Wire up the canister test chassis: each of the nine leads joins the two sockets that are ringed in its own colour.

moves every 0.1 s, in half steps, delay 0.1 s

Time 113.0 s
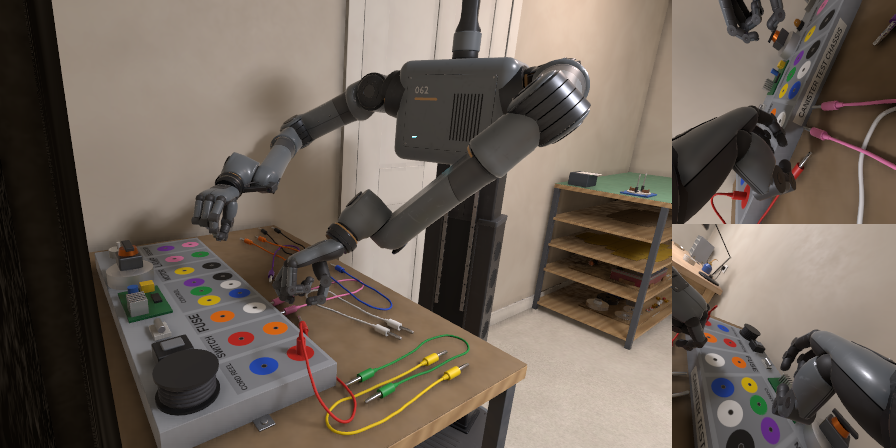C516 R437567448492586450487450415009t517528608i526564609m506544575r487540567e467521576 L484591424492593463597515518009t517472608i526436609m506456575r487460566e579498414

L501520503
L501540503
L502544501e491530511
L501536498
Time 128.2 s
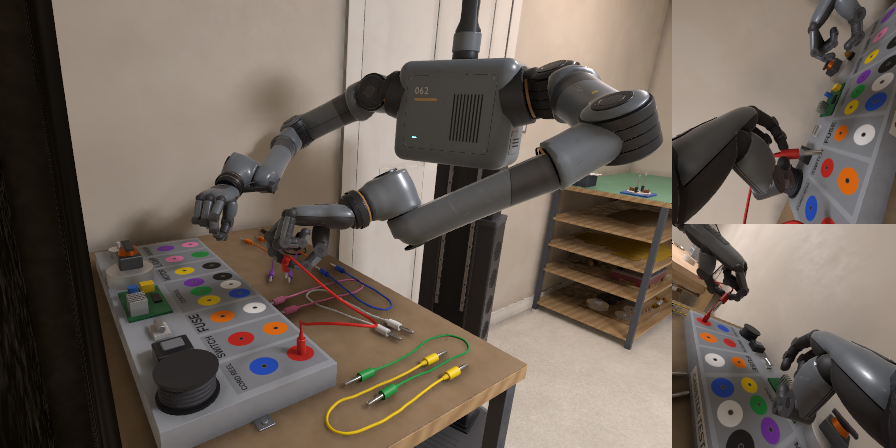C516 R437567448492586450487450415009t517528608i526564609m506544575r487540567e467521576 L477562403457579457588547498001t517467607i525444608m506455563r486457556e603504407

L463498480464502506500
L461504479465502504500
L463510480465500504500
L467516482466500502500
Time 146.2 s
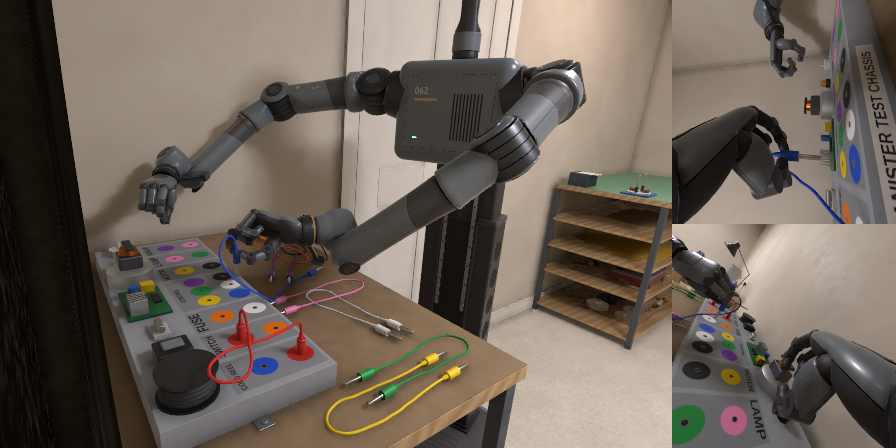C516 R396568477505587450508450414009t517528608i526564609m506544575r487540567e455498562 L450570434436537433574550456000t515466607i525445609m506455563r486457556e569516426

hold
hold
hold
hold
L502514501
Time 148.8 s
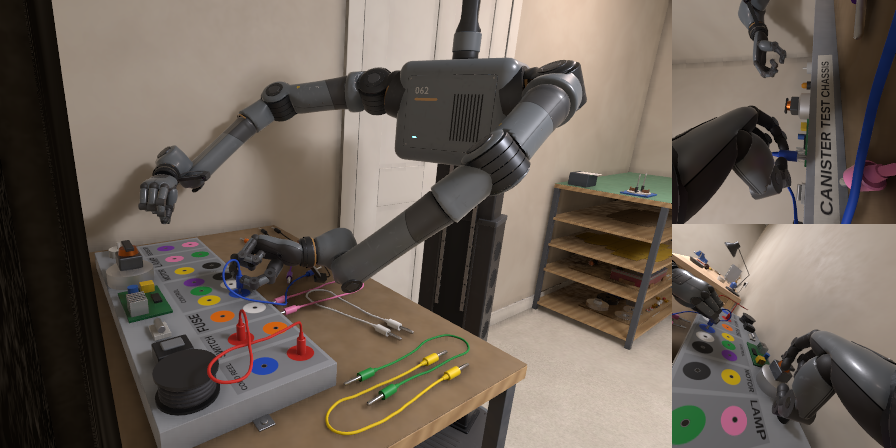C516 R397567477504587450508450414009t517528608i526564609m506544575r487540567e455498562 L451584435439546436578548460000t514466607i525444609m506455563r486457556e568522431

L500516500516500489500t506484492i499515490
L502526501t507483491i499517489
L502536501t507483491
L502544501
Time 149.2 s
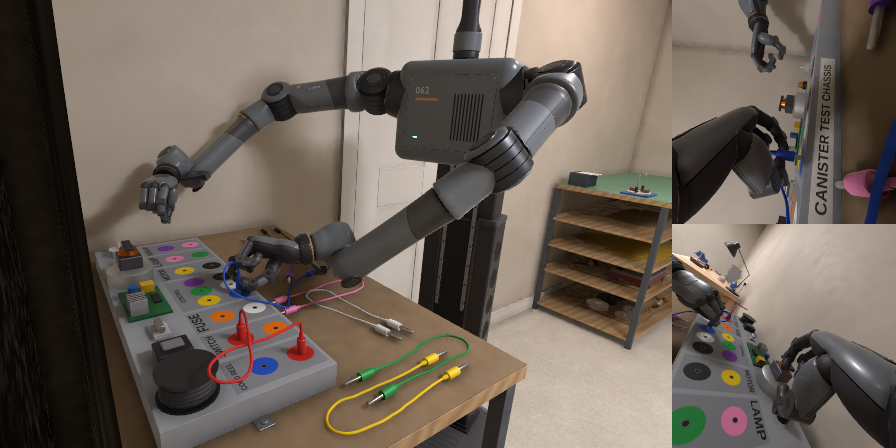C516 R397567477504586450508450414009t517528608i526564609m506544575r487540567e455498562 L451586435442554440581547464000t511463606i525444609m506455563r486457556e569521430

L504554500t509485493
L503548499
L503546499
L501534498i499518488
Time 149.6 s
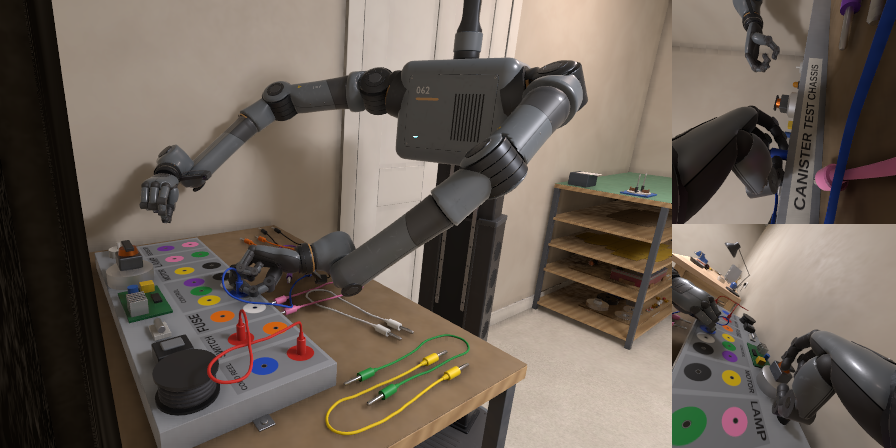C516 R397567477504586450508450414009t517528608i526564609m506544575r487540567e455498562 L451590436441554439580548464000t509461605i525444609m506455563r486457556e568524433

L501518498
L501502498e500490488
L501498498
hold
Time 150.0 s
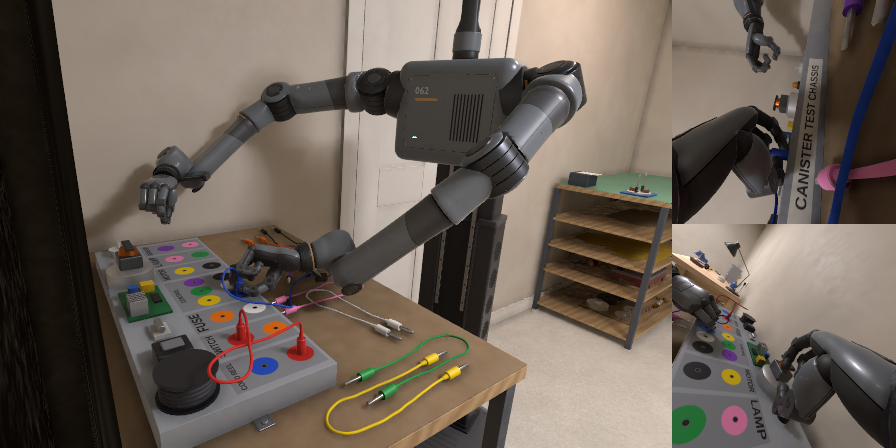C516 R396568477505587450508450414009t517528608i526564609m506544575r487540567e455499562 L451590436442555440581547464000t509462605i525444610m506455563r486457556e568523432

hold
L501500498t510485492i498519487
hold
hold
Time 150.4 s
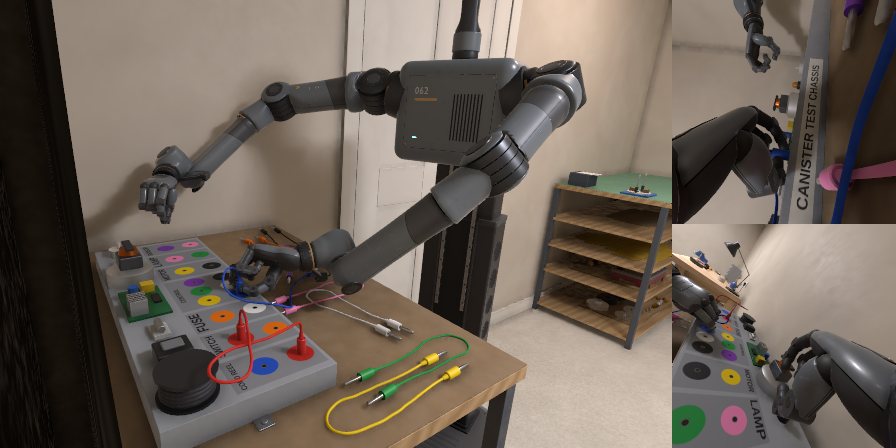C516 R396567477504587450508450414009t517528608i526564609m506544575r487540567e455498562 L451590436442555440581547464000t510462606i525444610m506455563r486458556e568523432

L501498498
L501494498
hold
hold
hold
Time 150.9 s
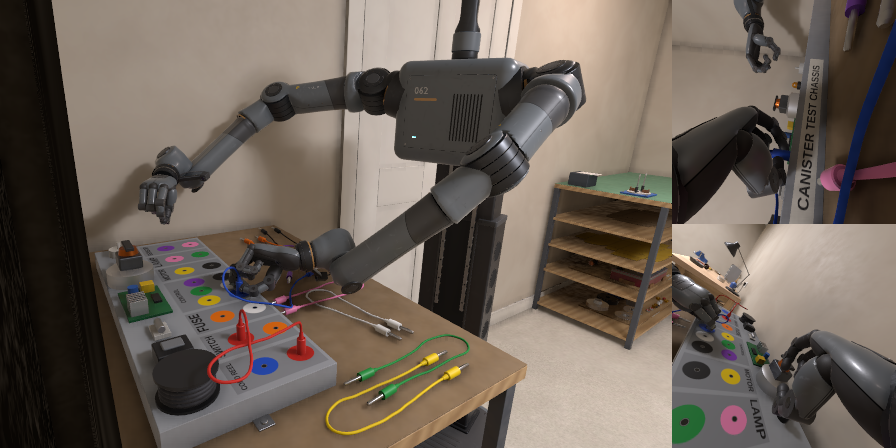C516 R396568477505587450508450414009t517528608i526564609m506544575r487540567e455498562 L451590436442555440581546464000t510462606i525445610m506455563r486457556e568523431

L501498498t510486493i499517488m500500501r500500501
Lt507494497i499507494m500501505r500501505
Lt505505501i501496498m500500506r500502508
Lt504509502i501491499m500502508r500501506
L500488500t505509502i501491500m500500507r500500507
L500482500t507509501i501493500m500500507r500500507
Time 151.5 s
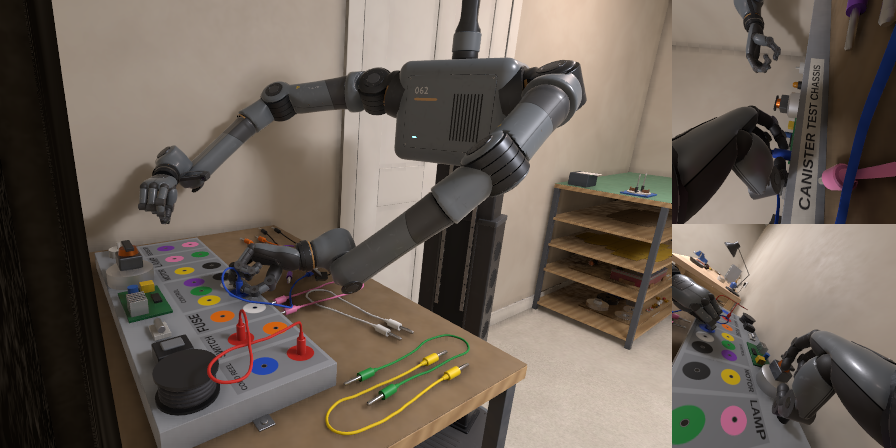C516 R397567477505587450508450414009t517528608i526564609m506544575r487540567e455498562 L452589435442555440581546464001t513466607i525441608m506456569r487459562e569522431

L498478499i500498500m500499505r500500505
L500480500t502501500i500501500m500499504r500500501
L500486500t499498500
L500492500m500500501r500500498
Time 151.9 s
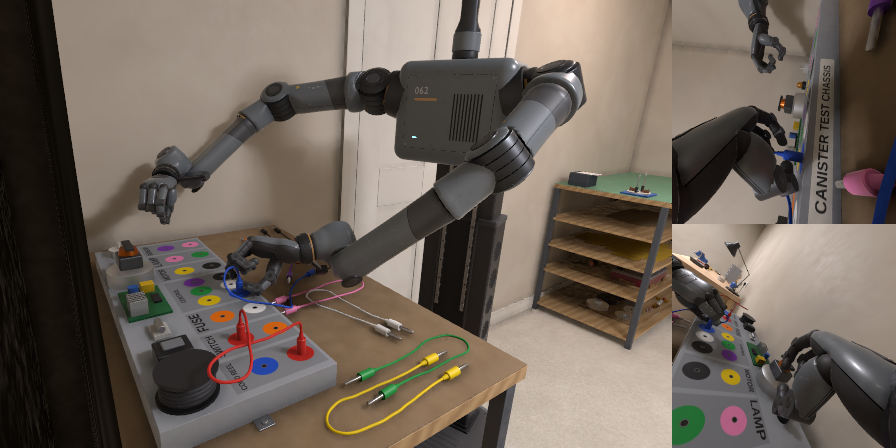C516 R396568477505587450508450414009t517528608i526564609m506544575r487540567e455498562 L451585435442555440581546464012t519474608i526434609m506456576r487459569e569520429

Lm500500498
hold
hold
R528500482500484500500 L510484511
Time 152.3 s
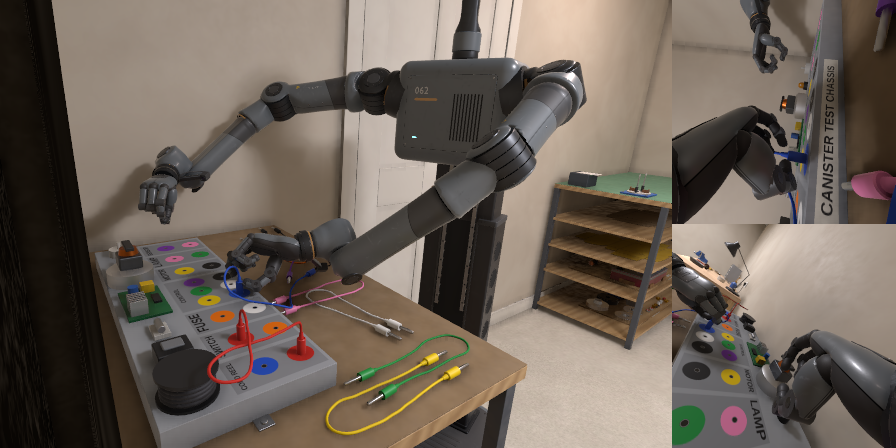C516 R396568477505587450508450414009t517528608i526564609m506544575r487540567e455498562 L451584435442555440581546464009t518472608i526436609m506456575r487459567e569520429

R554498463500470500500 L521468523
R567498452500462500500 L528462531508502498500e518476471
R567498452500462500500 L531464533518502497500e521474470
R564500453500466500500 L528470534526502495500e524478472
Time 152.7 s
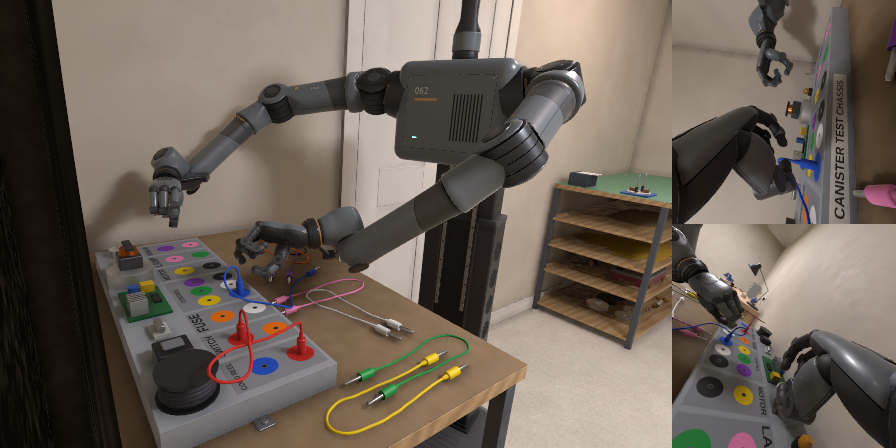C516 R407567469515587452526450417009t517528608i526564609m506544575r487540567e454500558 L456578440442559443581547466009t518472608i526436609m506456575r487459567e572517425

R558500458500472500500 L526474535533504492500e527484475
R536500475500484500500 L526480535534504490500e526482476
R514498492 L527482536535504489500e523480479
L528486538533504488500e519478481
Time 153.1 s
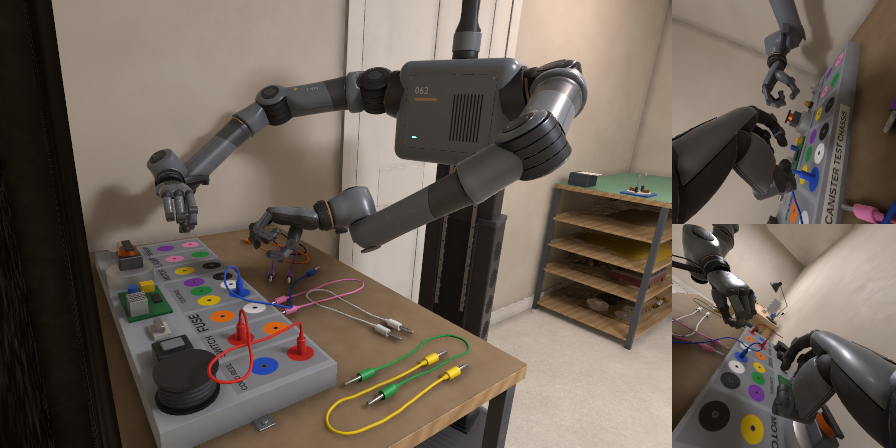C516 R417568462522587456540450423009t517528608i526564609m506544575r487540567e453501552 L462573448446574460584549475009t518472608i526436609m506456575r487459567e578513419

L527488540534506486500
L525490539534506483500
L525492539532504482500
L525498539530504481500
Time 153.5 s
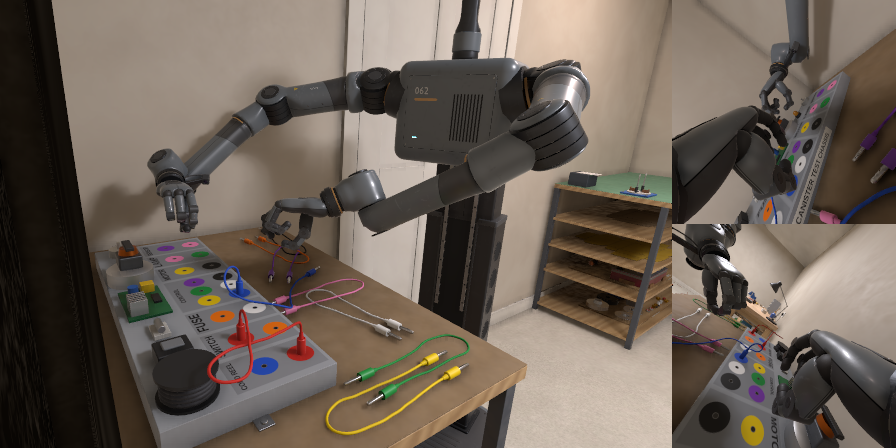C516 R418567462523587455539450423009t517528608i526564609m506544575r487540567e453501552 L468572458454587483589543484009t518472608i526436609m506456575r487459567e581508415

L527502540531504479500
L527508540530504478500e494466494
L524512538528506477500
L523520535527506475500
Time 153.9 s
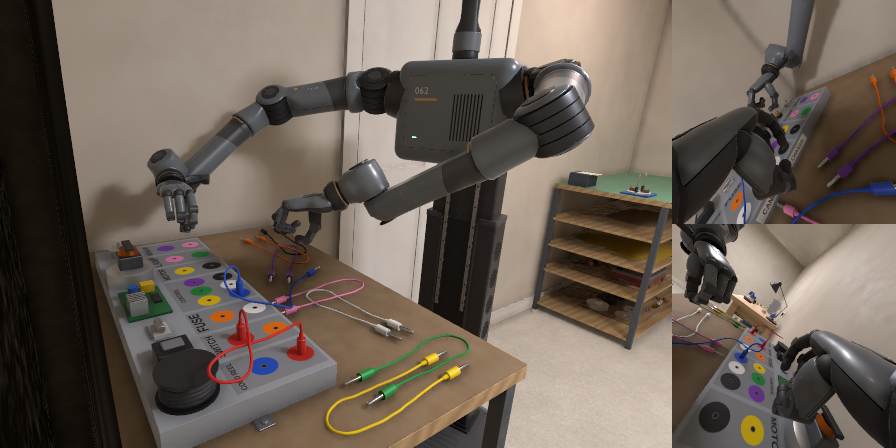C516 R418567462522587455539450423009t517528608i526564609m506544575r487540567e453501552 L475573467468595504594532490009t518472608i526436609m506456575r487459567e581503414

L522528533527504472500
L520534529525504471500
L515538526524504472500
L512542522522506471500
